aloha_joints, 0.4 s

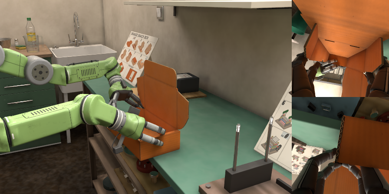R joints -14 -48 68 72 -4 -41 -74, 555 -116 61, 85 6 -53, -18 97 -17, 5, tips 18 -13 147, 18 9 144, -18 9 144, -18 -4 142. L joints 14 3 47 39 98 -125 -130, 537 107 53, 3 -82 -57, 97 16 -19, 126, tips 19 85 139, 18 -82 142, -18 -64 149, -18 73 147. Torso joints 753. Base. Camera 206 -845 470, 37 87 -32, 92 -39 -1
[0.249, 0.060, 0.822, 0.686, 1.715, -2.178, -2.273, 1.00, 0.019, 0.085, 0.139, 0.018, -0.082, 0.142, -0.018, -0.064, 0.149, -0.018, 0.073, 0.147, -0.241, -0.840, 1.188, 1.251, -0.064, -0.708, -1.300, 0.04, 0.018, -0.013, 0.147, 0.018, 0.009, 0.144, -0.018, 0.009, 0.144, -0.018, -0.004, 0.142, 0.753, 0.000, 0.000, 0.000]

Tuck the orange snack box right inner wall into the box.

[0.248, 0.068, 0.817, 0.681, 1.715, -2.177, -2.274, 1.00, 0.019, 0.087, 0.138, 0.018, -0.081, 0.142, -0.018, -0.068, 0.148, -0.018, 0.072, 0.147, -0.245, -0.830, 1.162, 1.239, -0.104, -0.682, -1.289, 0.00, 0.018, -0.012, 0.146, 0.018, 0.008, 0.144, -0.018, 0.009, 0.144, -0.018, -0.004, 0.143, 0.752, 0.000, 0.000, 0.000]
